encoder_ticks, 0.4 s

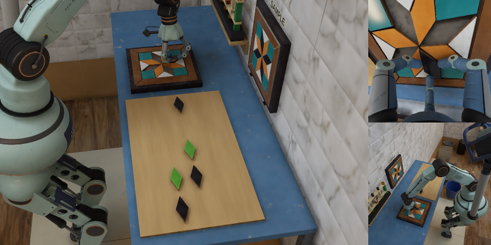R joints -35 42 90 -21 47 -1, 445 279 34, 5 -18 -98, 63 77 -11, 35, tips 0 -25 132, 23 13 132, -21 13 132. Torso joints 254. Base. Camera 249 -1085 1003, 13 71 -69, 99 -17 1
1648,2522,3067,1809,2583,2034,35,0,-25,132,23,13,132,-21,13,132,254,0,0,2048

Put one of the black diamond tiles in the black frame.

1692,2503,3101,1940,2509,1899,20,0,-24,132,17,10,129,-17,13,131,254,0,0,2048
